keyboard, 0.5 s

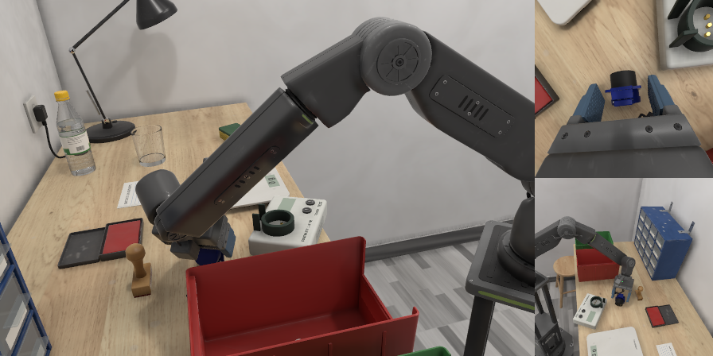R -132 411 597, 15 81 57, 97 0 -25, 68. Camera 455, -3 45 89, 100 7 0

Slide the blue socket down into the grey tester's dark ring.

> x29
